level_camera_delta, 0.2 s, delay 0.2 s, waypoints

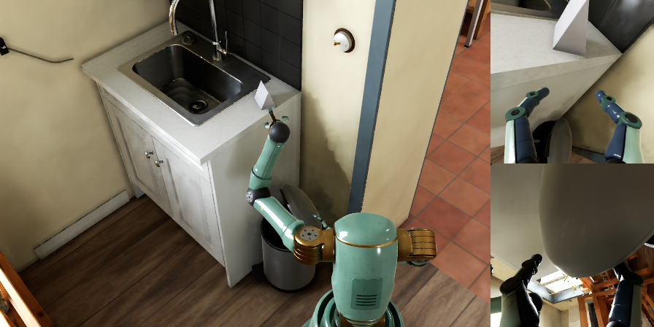R 162 1643 1214, -80 -4 60, -29 90 -32, 66, tips 0 -39 97, 0 38 97. L 31 1203 1351, -6 48 88, 95 -25 20, 50, tips 0 31 96, 0 -30 97. Camera 2115, -5 72 69, 100 6 0

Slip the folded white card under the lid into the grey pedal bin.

R500500500500500500497i500496501 L489425551501494520501t500500500i500501500
